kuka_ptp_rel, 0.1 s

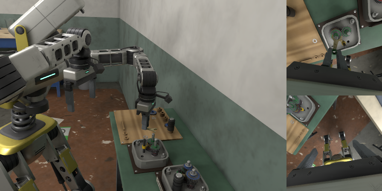R joints 115 24 -80 116 -61 96 -84, 289 -38 288, 0 0 -100, 0 -100 0, 110. L joints 95 40 -96 100 -87 87 62, 451 162 128, 0 1 -100, 4 -100 -1, 16. Torso joints 389. Base. Camera 719 -609 621, -32 86 -40, 93 37 5

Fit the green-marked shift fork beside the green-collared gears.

R: PTP_REL {A1 -0.03, A2 0.09, A3 0.01, A4 0.04, A5 -0.01, A6 0.00, A7 -0.04}
L: PTP_REL {A1 -0.20, A2 -0.87, A3 0.00, A4 -0.38, A5 -0.11, A6 -0.10, A7 0.63}
L: GRIP(0.0)
